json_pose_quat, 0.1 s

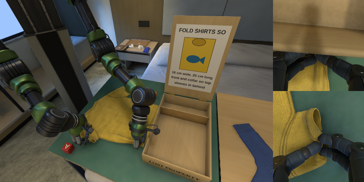R 564 38 17, 0 0 -100, 68 -73 0, 0, tips 0 -4 138, 12 8 142, -12 8 142. L 700 261 15, 0 0 -100, 68 -73 0, 0, tips 0 4 138, 12 -9 142, -12 -9 142. Base. Camera 996 148 607, -69 28 -66, 43 90 -7
{"right": {"position": [0.564, 0.038, 0.017], "rotation": [0.000, 0.931, 0.366, 0.002], "gripper": 0.000, "thumb": [0.000, -0.004, 0.138], "index": [0.012, 0.008, 0.142], "middle": [-0.012, 0.008, 0.142]}, "left": {"position": [0.700, 0.261, 0.015], "rotation": [0.001, 0.930, 0.366, -0.001], "gripper": 0.000, "thumb": [0.000, 0.004, 0.138], "index": [0.012, -0.009, 0.142], "middle": [-0.012, -0.009, 0.142]}, "base": [0.000, 0.000, 0.000]}

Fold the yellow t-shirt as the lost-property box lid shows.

{"right": {"position": [0.562, 0.040, 0.017], "thumb": [0.000, 0.000, 0.138], "index": [0.012, 0.004, 0.140], "middle": [-0.012, 0.003, 0.141]}, "left": {"position": [0.699, 0.263, 0.016], "thumb": [0.000, -0.001, 0.137], "index": [0.012, -0.003, 0.140], "middle": [-0.012, -0.003, 0.140]}}
